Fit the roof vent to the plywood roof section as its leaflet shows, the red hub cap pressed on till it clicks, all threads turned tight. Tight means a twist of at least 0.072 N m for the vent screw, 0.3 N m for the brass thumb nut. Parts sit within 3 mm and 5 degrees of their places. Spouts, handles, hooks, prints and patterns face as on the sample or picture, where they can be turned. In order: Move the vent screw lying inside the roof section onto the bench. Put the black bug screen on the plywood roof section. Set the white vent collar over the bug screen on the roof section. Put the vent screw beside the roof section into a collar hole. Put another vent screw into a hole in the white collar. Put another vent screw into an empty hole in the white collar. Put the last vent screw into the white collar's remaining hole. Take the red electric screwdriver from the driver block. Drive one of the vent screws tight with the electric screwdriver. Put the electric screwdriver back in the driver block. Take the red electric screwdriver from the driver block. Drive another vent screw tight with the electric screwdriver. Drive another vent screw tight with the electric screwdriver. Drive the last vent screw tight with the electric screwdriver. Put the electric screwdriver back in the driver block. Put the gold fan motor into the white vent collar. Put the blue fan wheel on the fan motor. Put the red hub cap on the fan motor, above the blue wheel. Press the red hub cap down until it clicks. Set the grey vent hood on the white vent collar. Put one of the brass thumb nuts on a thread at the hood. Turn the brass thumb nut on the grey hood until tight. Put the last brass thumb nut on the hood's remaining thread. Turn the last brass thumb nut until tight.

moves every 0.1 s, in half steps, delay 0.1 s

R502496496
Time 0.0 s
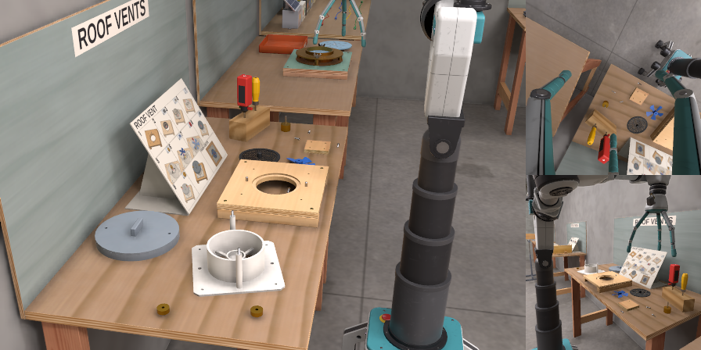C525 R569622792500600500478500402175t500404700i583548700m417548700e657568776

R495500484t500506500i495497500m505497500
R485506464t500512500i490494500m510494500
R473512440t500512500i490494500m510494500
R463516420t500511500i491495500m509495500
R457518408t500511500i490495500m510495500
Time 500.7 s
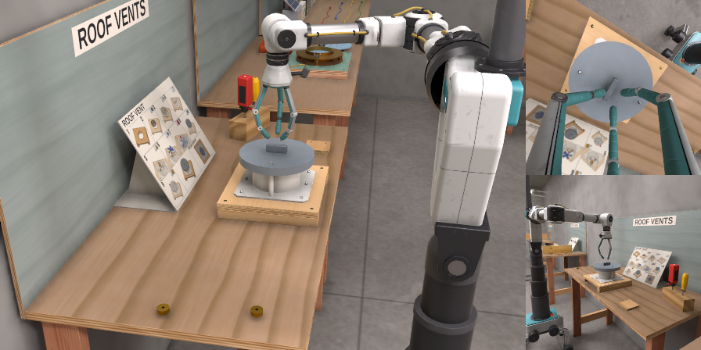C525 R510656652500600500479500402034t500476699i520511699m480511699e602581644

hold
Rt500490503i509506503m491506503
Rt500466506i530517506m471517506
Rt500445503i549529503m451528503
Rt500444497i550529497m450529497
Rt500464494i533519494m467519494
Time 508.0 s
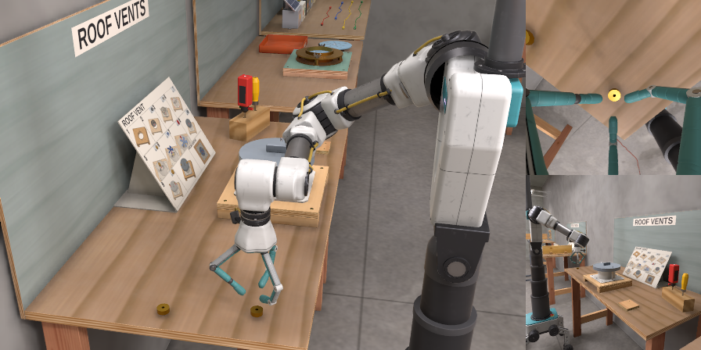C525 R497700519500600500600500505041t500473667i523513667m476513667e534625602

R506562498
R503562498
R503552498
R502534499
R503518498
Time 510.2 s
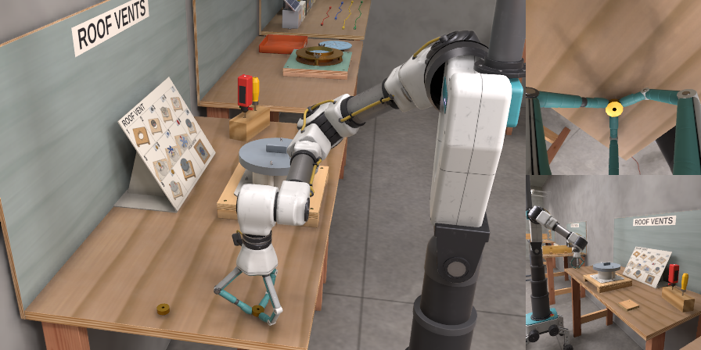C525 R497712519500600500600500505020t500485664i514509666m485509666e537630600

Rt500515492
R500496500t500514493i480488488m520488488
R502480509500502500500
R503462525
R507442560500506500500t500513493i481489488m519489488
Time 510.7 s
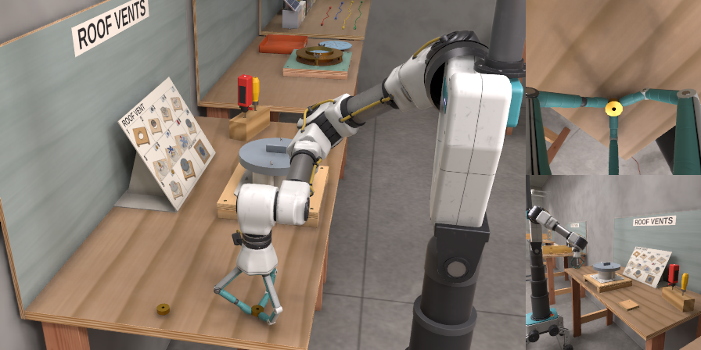C525 R497711519500600500600500505020t500484665i515509666m485509666e537629601

R513428595499508498500
R514420624500512500500t500513494m518489489
R518414639500512500500
R519412643500514500500m518489488
R518410646500514500500i482490489m518490489
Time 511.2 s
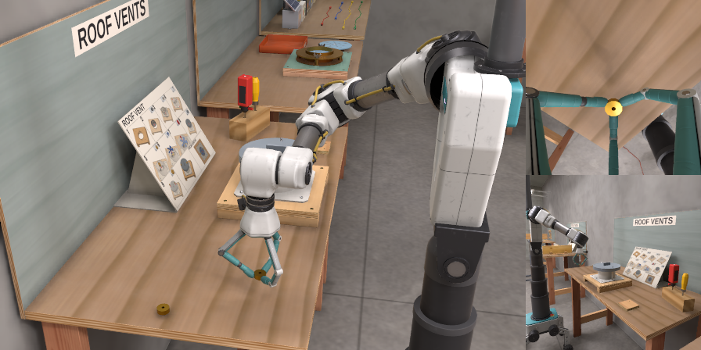C525 R500696541500600499600500498021t500484665i514509666m485509666e550616621

R520412645502514499500
R518412646502512499500
R519416647502514499500t500512494i483490490m517491490
R519422650502514499500
R519430653502514499500
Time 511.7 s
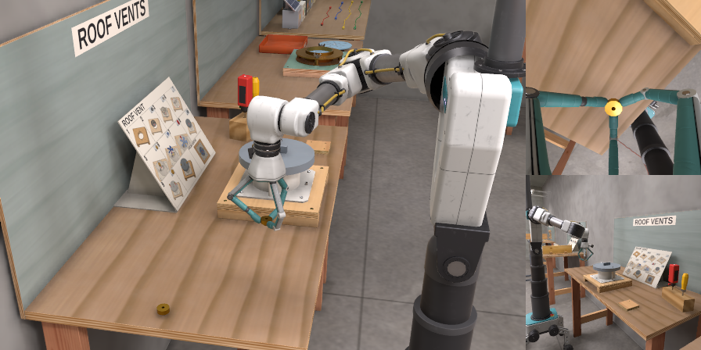C525 R503679571499600500599500488021t500484665i515509666m485509666e570600637

R518436656502514499500
R519444660500514500500
R520452662500516500500
R520460665502516499500
R521470666502516499500
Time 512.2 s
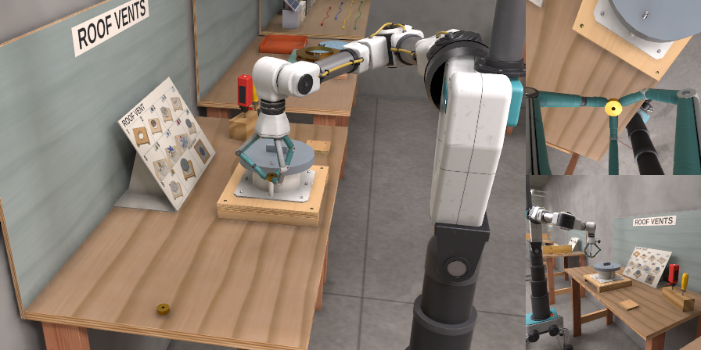C525 R507668604500600499598500478021t500484665i515508666m486509666e591587643

R519478667502514499500
R521486669503514500500
R521490669503516500500
R522494668503516500500
R521496666501516502500
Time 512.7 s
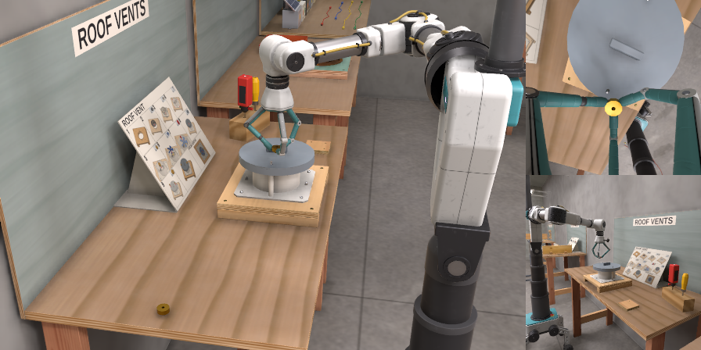C525 R510665638500600500595500468021t500483665i515508666m486509666e602582643

R521498663501514502500
R520502645501514502500
R516508620503512500500
R512520576
R507528540
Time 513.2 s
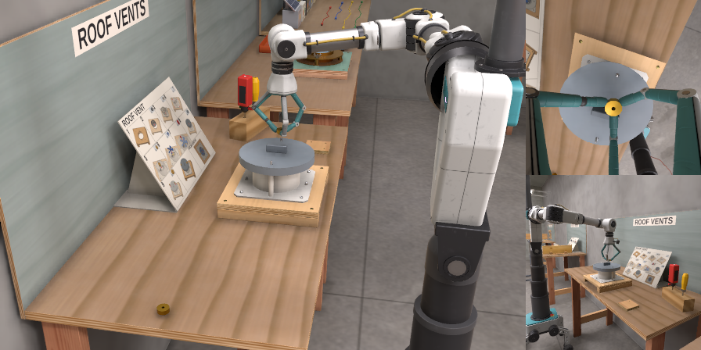C525 R514665666500600499591500459021t500483665i515508666m486509666e603582643

R504524512
hold
Ri482491489
hold
hold
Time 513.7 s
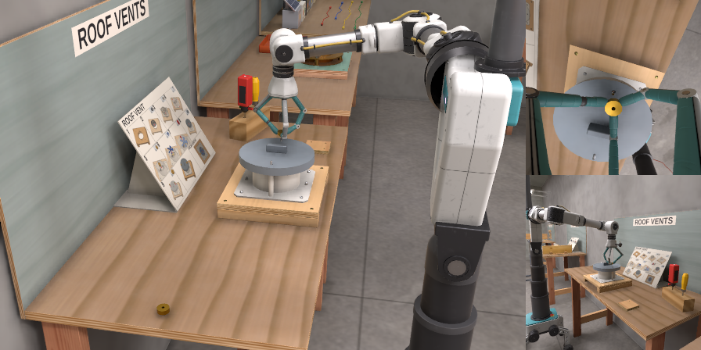C525 R514670672500600500591500458021t500484665i515509666m485509666e602583643

R501498504500500500500
R500500513e484502502
R497502517497500500500e483500500
R497504517
R498504511
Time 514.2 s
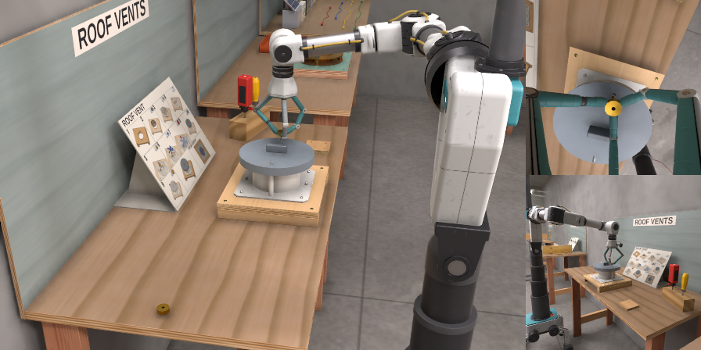C525 R514670674500600499591500458021t500484665i514509666m485509666e600583643

R501506504
hold
hold
R503498498
hold
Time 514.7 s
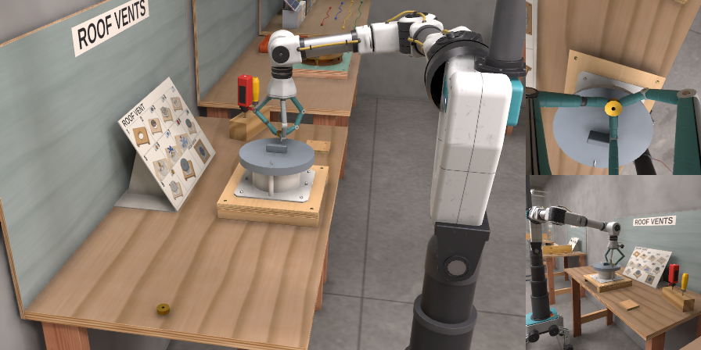C525 R514672675500600499591499458021t500484665i514509666m485509666e599583643

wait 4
R502498496
R502502496
R502504496
R502508496
R500508497
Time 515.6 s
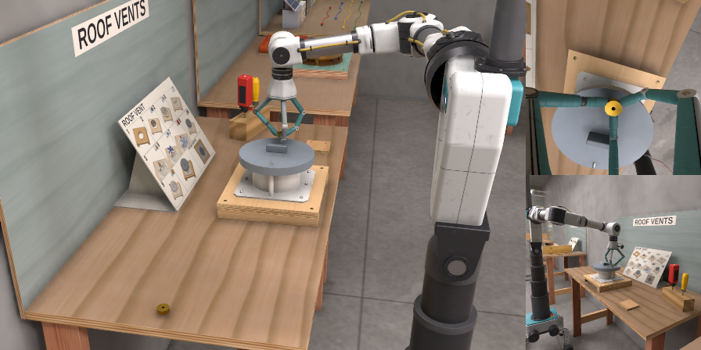C525 R514673675500600499591499458021t500484665i514509666m485509666e600583643

R502510496
R502508496
R502506496
hold
R502496496t500512495m517490489
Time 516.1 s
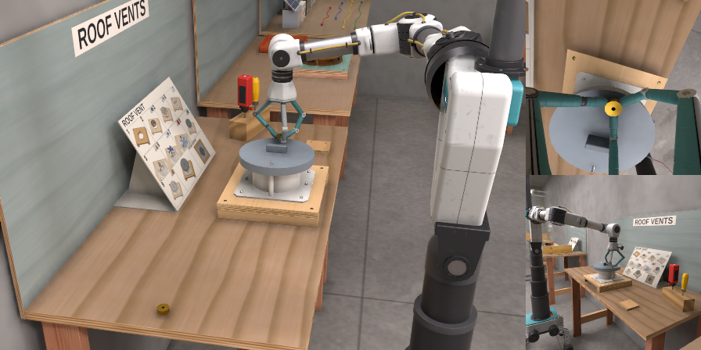C525 R514674675500600499591500458021t500483666i514509666m485509666e599584643

hold
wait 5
R502496496500508500500t500511495i484491490m517491490
R502496496500544500500
R502496496502586499500m516491490
R500496497502620499500
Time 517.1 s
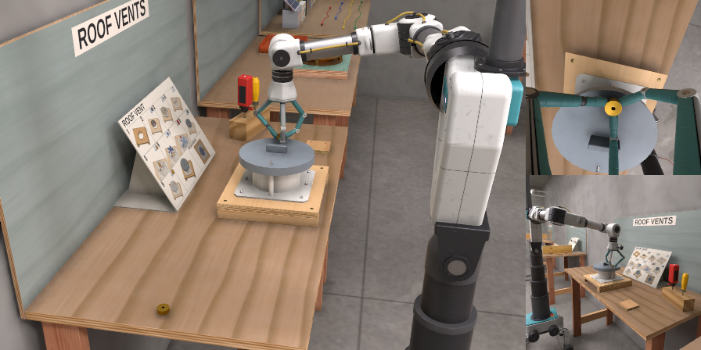C525 R514674675500600499581499441021t500483666i515508666m486509666e600584643

R500496497502636499500
R500496497500640500500
R502496496499642498500
R502496496499642498500
R500496497500644497500
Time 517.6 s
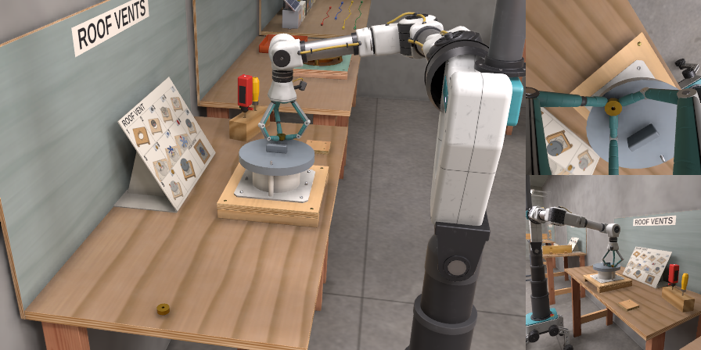C525 R514674675500600499508499400021t500483666i515508666m486509666e600584643

R500496497500644497500
R502496496502644499500
R502496496500642500500e494496502
R502496496500642500500
R500496497500642500500
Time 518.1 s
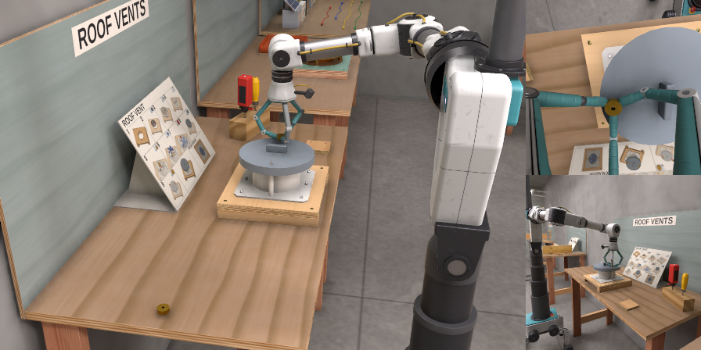C525 R514674675500600499415500447021t500483666i515508666m486509666e600584643

R500496497499644498500
R500496497499644498500
R502496496500644500500
R502496496502642499500
R502496496502642499500
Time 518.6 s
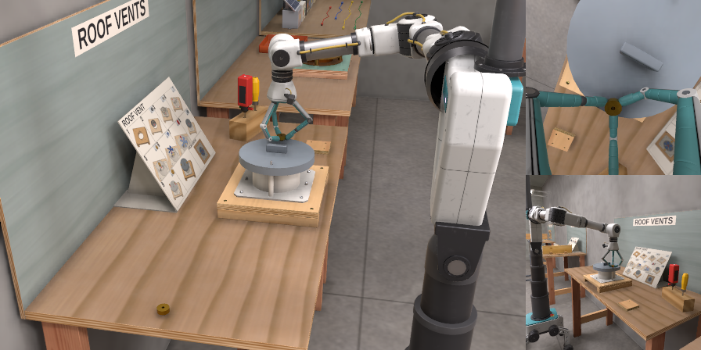C525 R514674675500600499409500542021t500483666i515508666m486509666e600584643

R502496496500644497500
R502496496500644500500t500512494i484493491
R502496496500644500500
R502496496502642499500
R500496497502642499500
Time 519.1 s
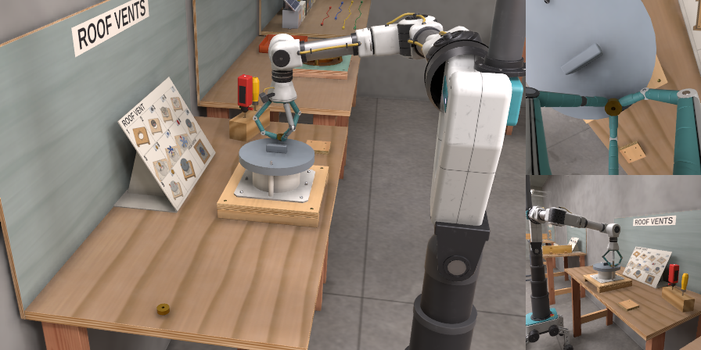C525 R514674675500600499486501599021t500483666i514509666m485509666e600585643

R500496497502642499500e491498502
R500494497502644499500
R502494496500644500500t500511494m515491491
R502496496500644500500
R502496496500636500500
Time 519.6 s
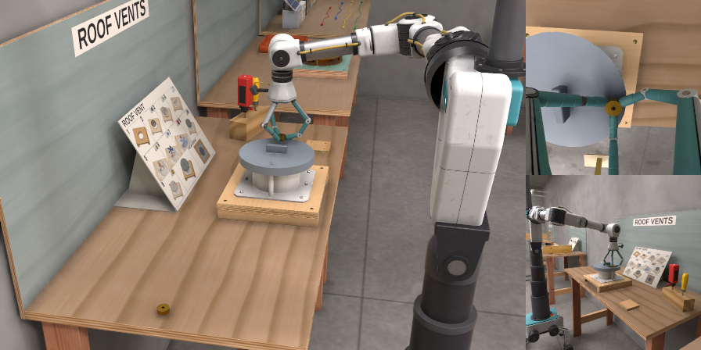C525 R514674675500600499576501565021t500483666i514509666m485509666e600584643

R502496496500598497500
R502494496502556499500
hold
R502494496500508500500
hold
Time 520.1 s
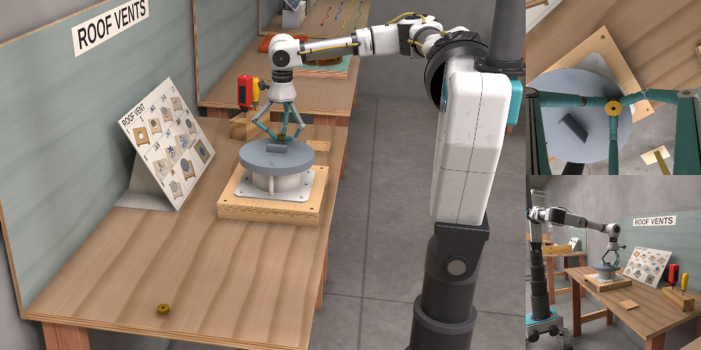C525 R514674675500600499596500527021t500483666i514509666m485509666e600584643

hold
hold
R502496496501456502500t500506497i491496496m508495496
R502496496501412502500t500501500i499500500m501500500
R502496496501376502500t500499500i501500500m500501500
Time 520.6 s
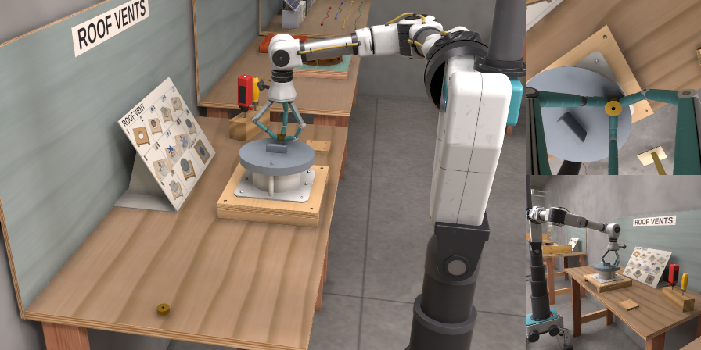C525 R514674675500600499590501544022t500483666i515510667m484509667e600584643

R502496496500362500500t500498500i501500500m500501500
R502496496500358500500t500498499i501500499m499501499
R500496497501358502500t500497499i502500499m498501499
R500498497501356502500t500497500i502500499m498502499
R503498498501356502500t500499500m499501500e494494502
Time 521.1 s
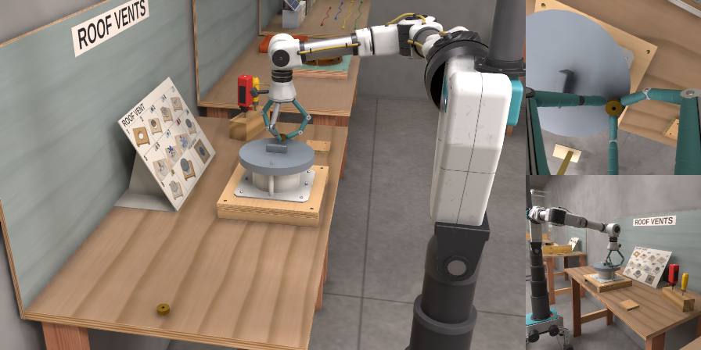C525 R514674675500600499514501599029t500479666i518511666m482511666e600585643

R503496498500356500500
R502496499498356501500t500499501i501501501m499500501
R500496497498356501500
R500498497498356501500i502501501
R502498496501358502500i501500501
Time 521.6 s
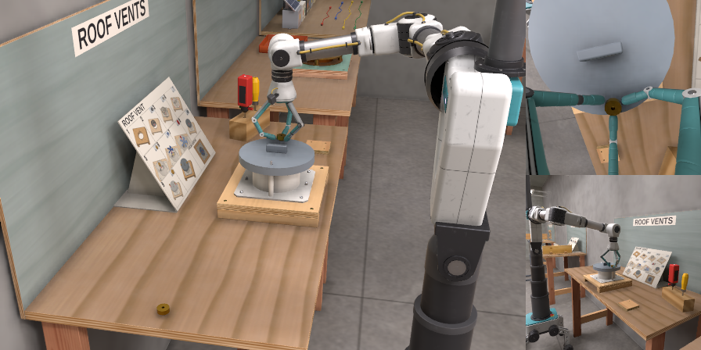C525 R514674675500600499424501565032t500477667i519512667m481511667e599584643

R502496496501358502500
R503496498501356502500t500499501
R503496498500356500500
R503498498500356500500
R500496497498356501500
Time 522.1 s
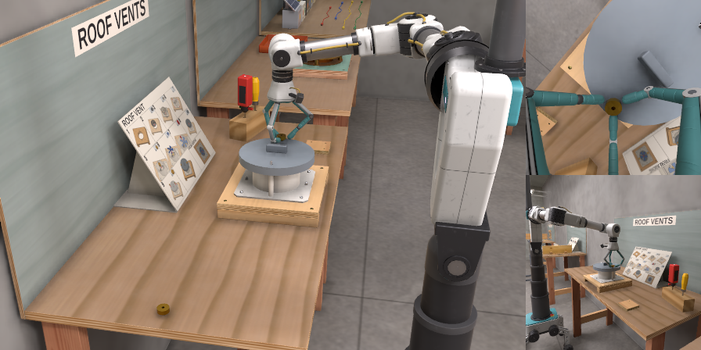C525 R514674675500600499402500481033t500477668i520512668m481511667e600584643

R500496497498356501500
R500496497500356503500
R502498496501358502500
R502496496501358502500
R502496496501356502500e496496501
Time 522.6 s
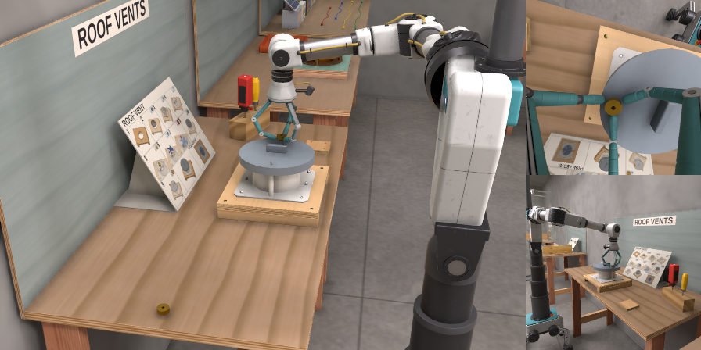C525 R514674675500600499463499407033t500476668i520512668m481511667e600584643

R502496496501356502500
R502496499501356502500
R503496498500356500500
R500498497500356500500
R500498497498364501500
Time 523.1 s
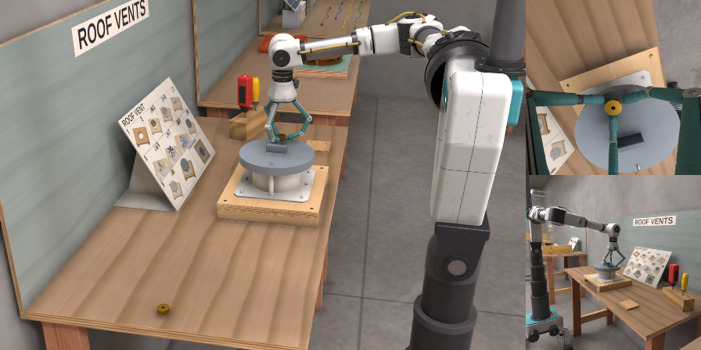C525 R514674675500600499558499419033t500476668i520512668m481511667e600584643

R502498496498402501500
R503496498501444502500
hold
hold
R500496497500498500500
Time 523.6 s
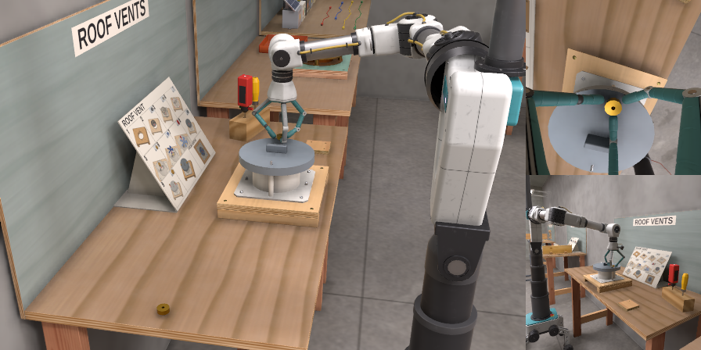C525 R514674675500600499592500460033t500476668i520512668m481511667e600584643

hold
hold
hold
Rt500505500i496497500m504498501
R502498496
Rt500505500i496498500m504498500
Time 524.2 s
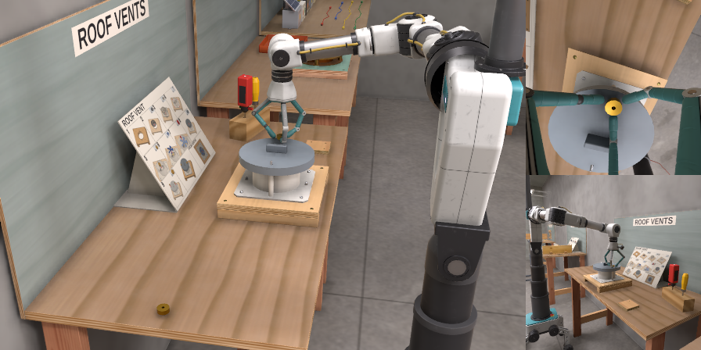C525 R514674675500600499592499460028t500479668i518510668m482510668e599584643

Rt500503498i496498498m504498498
Rt500510494i488494493m511493493
Rt500515490i481490488m518490488
R502496496500524500500i482490489m517490489
R502494496500566500500t500510494i487492493m513493493
